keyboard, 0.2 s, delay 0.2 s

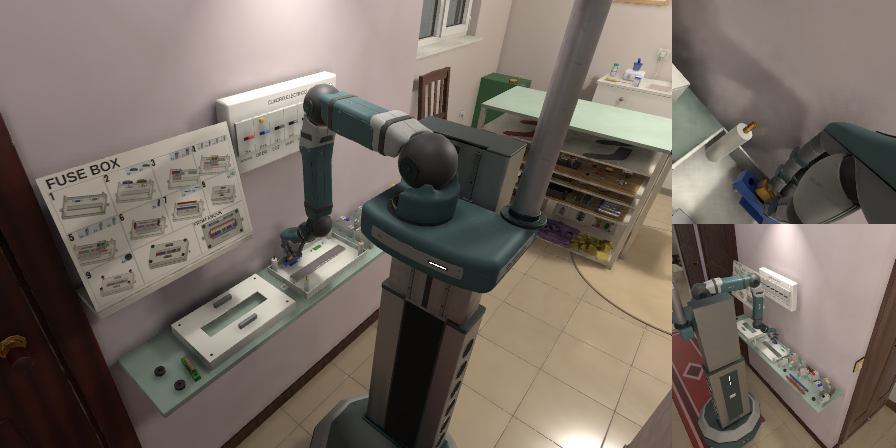R -125 889 1138, 1 98 19, -75 -12 65, 5, tips 14 37 124, 22 57 125, 5 58 125. Base. Camera 936, 1 56 83, 100 -3 0

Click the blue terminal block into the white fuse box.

> f2 x5
